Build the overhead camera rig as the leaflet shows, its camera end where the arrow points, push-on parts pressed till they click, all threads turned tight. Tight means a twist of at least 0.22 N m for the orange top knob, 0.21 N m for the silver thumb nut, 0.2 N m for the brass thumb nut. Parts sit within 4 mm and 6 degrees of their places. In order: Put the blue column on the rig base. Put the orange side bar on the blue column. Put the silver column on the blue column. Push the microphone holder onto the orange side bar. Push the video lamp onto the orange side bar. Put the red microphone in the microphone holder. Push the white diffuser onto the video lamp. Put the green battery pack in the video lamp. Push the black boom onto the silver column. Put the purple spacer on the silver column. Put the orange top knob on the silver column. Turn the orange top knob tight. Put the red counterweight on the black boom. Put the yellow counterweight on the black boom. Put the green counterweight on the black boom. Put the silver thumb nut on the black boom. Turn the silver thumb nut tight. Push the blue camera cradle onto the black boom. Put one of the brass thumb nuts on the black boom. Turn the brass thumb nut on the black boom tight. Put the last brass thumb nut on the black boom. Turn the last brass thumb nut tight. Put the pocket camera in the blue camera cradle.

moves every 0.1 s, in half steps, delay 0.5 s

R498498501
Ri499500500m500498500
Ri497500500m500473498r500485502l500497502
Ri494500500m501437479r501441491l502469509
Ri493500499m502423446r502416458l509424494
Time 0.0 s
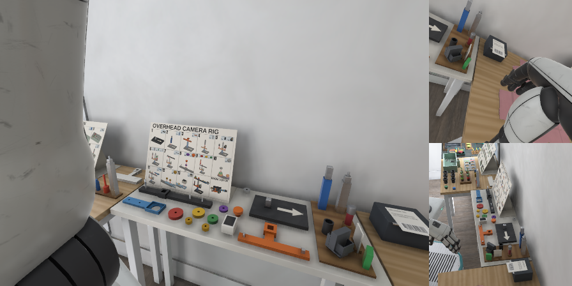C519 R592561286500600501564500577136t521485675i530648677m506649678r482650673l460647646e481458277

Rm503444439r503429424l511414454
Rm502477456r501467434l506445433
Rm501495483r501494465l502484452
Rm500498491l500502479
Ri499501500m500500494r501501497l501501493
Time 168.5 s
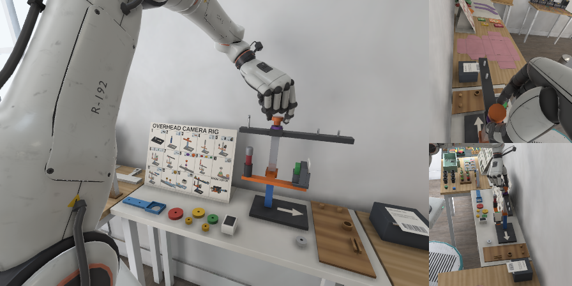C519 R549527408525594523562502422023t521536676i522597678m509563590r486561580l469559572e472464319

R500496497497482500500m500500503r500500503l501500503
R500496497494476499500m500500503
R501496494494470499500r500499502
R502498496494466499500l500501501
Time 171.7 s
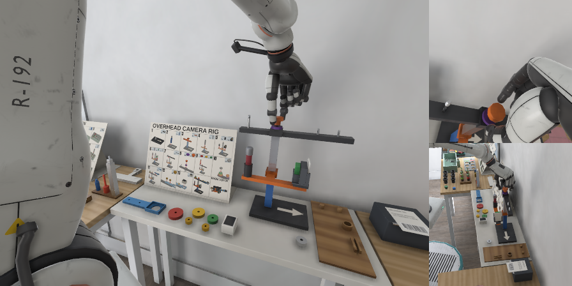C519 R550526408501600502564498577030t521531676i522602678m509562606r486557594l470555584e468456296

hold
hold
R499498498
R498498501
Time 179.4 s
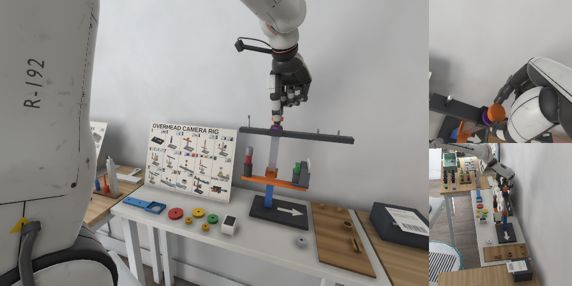C519 R550526409499600500556501583016t515540677i527591678m510563599r486558589l469558580e470457298

Rt481506500i518494500
Rt481510500i519490500
Rt488511499i511490499
Rt500512499i501489498
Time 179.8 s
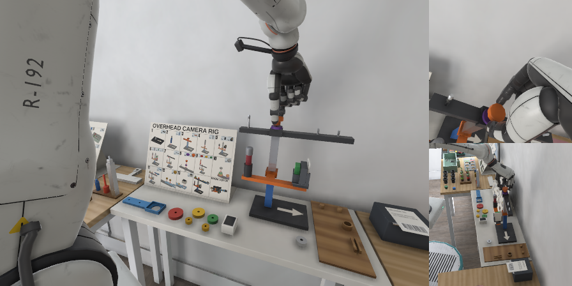C519 R550526409499600500556501583021t521537677i522595678m510563599r486558589l469558580e470457298

Rt509514499i494487497
Rt512514499i492486497
Rt512509500i493490498
Rt513508499i493491497
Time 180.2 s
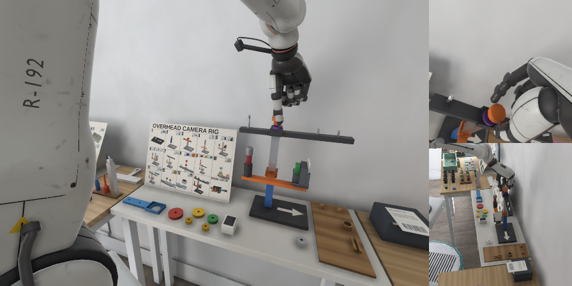C519 R550526409499600500556501583016t503540677i540591678m510563599r486558589l469558580e470457298

Rt514507498i492492496
Rt515508497i492491495
Rt516510497i491491495
Rt516512497i491490496
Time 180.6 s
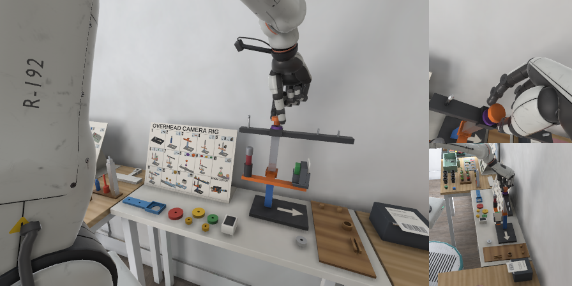C519 R550526409499600500556501583003t501549677i542583678m510563599r486558589l469558580e470457298

Rt515513496i491489496
Rt513515496i492487496
Rt511516495
Rt503499499i497502500
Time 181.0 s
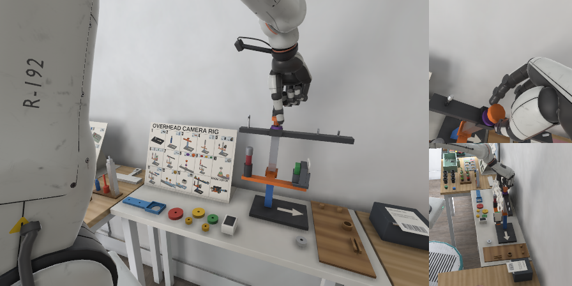C519 R550526409499600500556501583010t507544677i537587678m510563599r486558589l469558580e470457298

Rt501496499i500505500
Rt498496500i501505500
Rt492498500i508502500
Rt484503500i516497500
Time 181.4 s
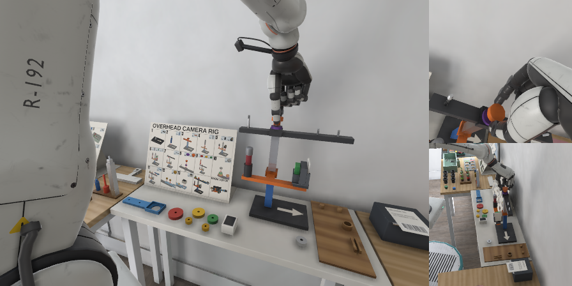C519 R550526409500600500556501583016t517540677i527591678m510563599r486558589l469558580e470457298

Rt480509500i519491500
Rt484512500i514489500
Rt495512500i505489499
Rt506513499i496488497
